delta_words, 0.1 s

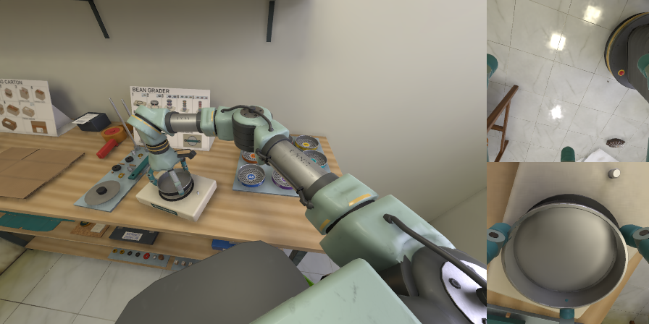R -253 456 391, 0 100 0, -38 0 -93, 113, tips 0 -68 148, 55 31 147, -55 30 147. L -575 330 -53, 0 100 0, 75 0 66, 142, tips 0 82 147, 71 -41 147, -71 -41 147. Base. Head -23 43. Camera 544, 0 68 73, 100 0 0

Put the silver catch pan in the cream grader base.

R left 1 down 8 near 3 close 15t500513501i483488500m517489500 L right 0 B500500500
